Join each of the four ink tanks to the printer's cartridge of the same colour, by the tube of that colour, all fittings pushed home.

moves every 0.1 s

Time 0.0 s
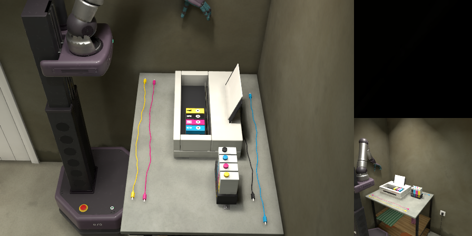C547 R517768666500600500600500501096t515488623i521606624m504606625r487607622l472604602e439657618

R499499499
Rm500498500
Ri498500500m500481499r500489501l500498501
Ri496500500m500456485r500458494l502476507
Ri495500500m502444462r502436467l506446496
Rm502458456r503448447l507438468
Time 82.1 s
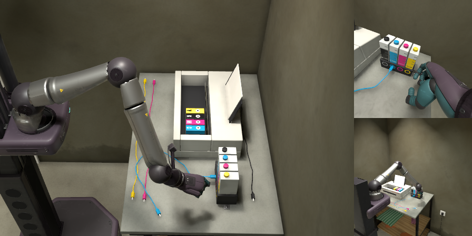C547 R512829472505594534599500486014t517526607i517568608m506543574r490540566l479539560e451716504

R481509501500530500500e496492526
R478511502499535500500e496494533
R476511502499538500500e495498539
R475511502499539501500e495504545
R475512501499539501500e494510551
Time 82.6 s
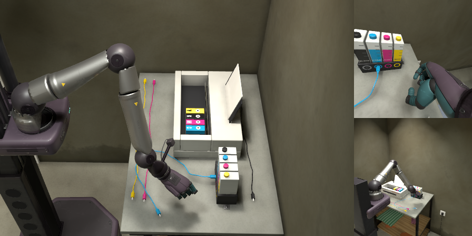C547 R503834472521594526577500436014t517526607i517568608m506543574r490540566l479539560e449714519

R476512502499539501500e492515554
R476512502499539501500e489519556
R477512503499539501500
R478511503499539500500
R478511503500539500500
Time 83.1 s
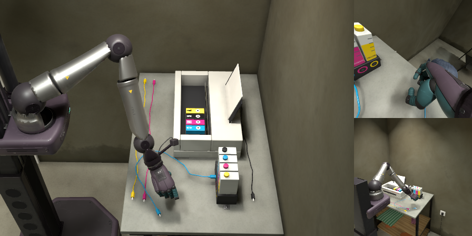C547 R493839473531595508526500403014t517526607i517568608m506543574r490540566l479539560e444722542

R479511503500538501500
R479512502500538501500
R480512502500539501500
R480512502500539501500e494527517
R480511502500539501500e499522507
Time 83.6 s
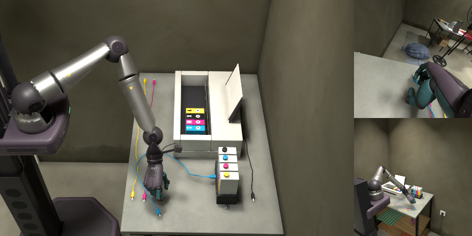C547 R484845473530595490466501406014t517526607i517568608m506543574r490540566l479539560e439734556

R480511502500539501500
R480511501500539501500
R481511501501538501500
R482511501501534501500
R484509500501530501500
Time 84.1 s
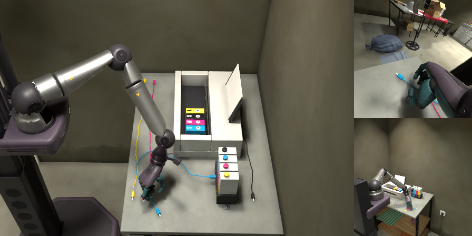C547 R475850474518595476420500440014t517526607i517568608m506543574r490540566l479539560e442741554

R489506500501522501500
R493504499501514500500
R496502499500507500500
R497501499500503500500
hold
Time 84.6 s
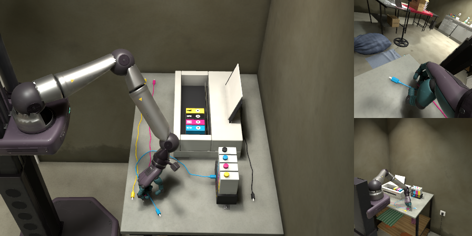C547 R472851474513595473411500455014t517526607i517568608m506543574r490540566l479539560e444744550

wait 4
R500499498
hold
hold
R499500499
hold
hold
R501501495500501500500
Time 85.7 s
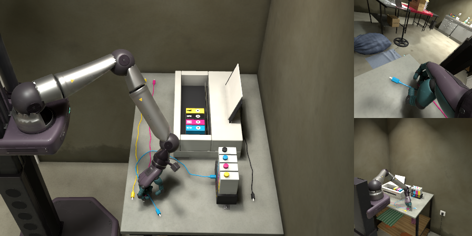C547 R472851474513595474411500455014t517526607i517568608m506543574r490540566l479539560e444744550

R503504491
R507509482500502500500
R510513476501502500500
R510516474501503500500
R509517478
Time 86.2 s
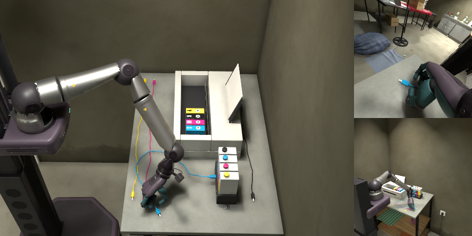C547 R476857465512596474409500458014t517526607i517568608m506543574r490540566l479539560e448749542

R505516486
R503513493
R500509497
R500505499
hold
hold
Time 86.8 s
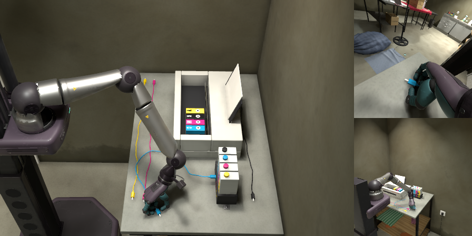C547 R477861462512596474409500459014t517526606i517568608m506543574r490540566l479539560e450754538

Rt500505500i500495500
hold
hold
R498501499i501495500
Ri501495500
